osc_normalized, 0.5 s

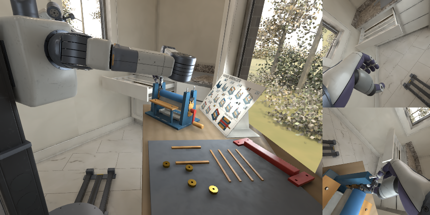R 635 -205 1028, 28 -9 -96, 33 94 0, 6, tips 15 32 125, 15 63 125, 7 45 64, -10 42 58, -22 41 52. L 471 350 1219, 0 0 -100, -98 -20 0, 42, tips 15 -18 125, 21 -75 125, 4 -76 125, -12 -76 122, -27 -78 109. Base. Camera -301 -707 1258, 83 43 -35, 47 -88 4

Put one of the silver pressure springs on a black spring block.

[0.000, 0.000, 0.000, 0.000, 0.000, 0.000, 0.63, -0.007, -0.081, 0.007, -0.012, 0.070, 0.007, 0.000, -0.013, 0.026, 0.000, -0.007, 0.026, -0.002, -0.006, 0.026, 0.000, 0.000, 0.000, 0.000, 0.000, 0.000, 0.12, 0.000, 0.000, 0.000, 0.000, 0.000, 0.000, 0.000, 0.000, 0.000, 0.000, 0.000, 0.000, 0.000, 0.000, 0.000, 0.000, 0.000, 0.000]
